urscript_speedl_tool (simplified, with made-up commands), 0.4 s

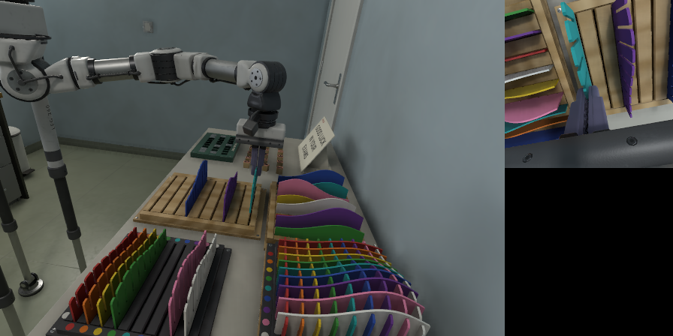R 39 299 621, 0 100 0, -99 0 10, 2. Base. Camera 397, 4 43 90, 100 -10 0

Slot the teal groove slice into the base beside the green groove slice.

speedl(in_tool([0.091, 0.046, -0.139, 0.00, 0.00, 0.00]), a=5)
rq_move(254)
set_base([0.000, 0.000, 0.000])
